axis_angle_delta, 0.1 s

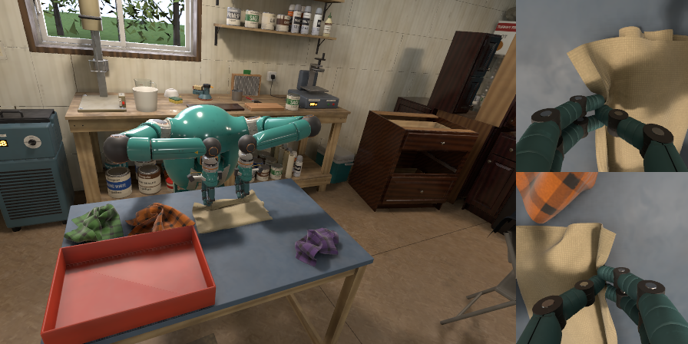R 420 -88 50, -2 -1 -100, -100 -1 2, 0, tips 0 -5 145, 12 3 147, -12 5 147. L 409 58 49, -1 0 -100, 100 0 -1, 0, tips 0 1 141, 12 -6 144, -12 -3 143. Base. Camera 1330 -352 689, -79 40 -46, 40 91 11

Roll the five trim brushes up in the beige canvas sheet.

right position: 0.1 0.0 0.2; thumb: 0.0 2.5 -1.4; index: 0.0 -1.9 -1.0; middle: 0.0 -1.8 -1.0
left position: 0.0 0.0 0.2; rotation: 0.96 0.27 0.06 0.1; thumb: 0.0 -1.2 -0.7; index: 0.0 1.3 -0.6; middle: 0.0 1.0 -0.5
base: 0.0 0.0 0.0
